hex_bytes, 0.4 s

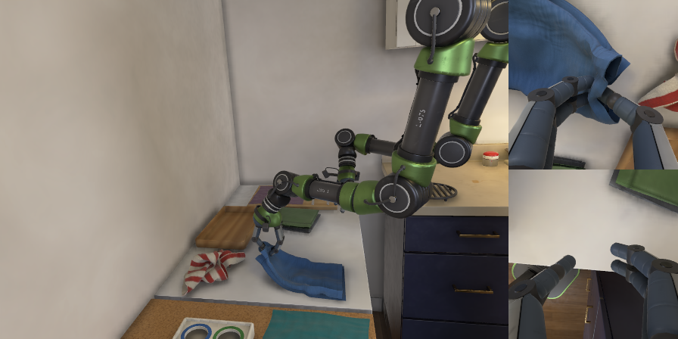R 276 512 1224, -16 98 6, 1 -6 100, 42, tips 0 -30 145, 12 29 146, -12 29 146. L 0 567 1031, -3 100 0, -98 -3 21, 1, tips 0 11 144, 12 -7 145, -12 -8 145. Base. Camera 644, -2 27 96, 100 9 0

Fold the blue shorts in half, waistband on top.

800800800800800800A9780080080080080080080080080080A6916E17617F37FEFFF800800800800800800800800800800800800
